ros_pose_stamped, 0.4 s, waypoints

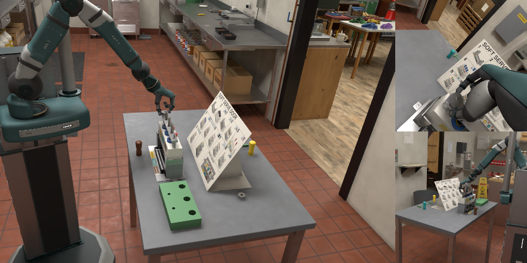R 126 536 1052, 0 1 -100, 15 99 1, 19, tips 11 21 125, 20 68 126, 7 44 72. Base. Camera 1329 -102 1714, -72 49 -49, 53 84 7
pose: {position: {x: 0.1259, y: 0.5362, z: 1.0516}, orientation: {x: -0.077, y: -0.997, z: -0.004, w: 0.001}}
gripper: {position: 0.0191}
thumb: {thumb_x: 0.0105, thumb_y: 0.0215, thumb_z: 0.1248}
index: {index_x: 0.0198, index_y: 0.0676, index_z: 0.1257}
middle: {middle_x: 0.0067, middle_y: 0.0435, middle_z: 0.0715}
base: {forward: 0.0000, left: 0.0000, turn_left: 0.000}

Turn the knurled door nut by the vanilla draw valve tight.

pose: {position: {x: 0.1270, y: 0.5361, z: 1.0514}, orientation: {x: -0.078, y: -0.997, z: -0.003, w: 0.001}}
gripper: {position: 0.0052}
thumb: {thumb_x: -0.0011, thumb_y: 0.0318, thumb_z: 0.1248}
index: {index_x: 0.0318, index_y: 0.0577, index_z: 0.1252}
middle: {middle_x: 0.0067, middle_y: 0.0435, middle_z: 0.0707}
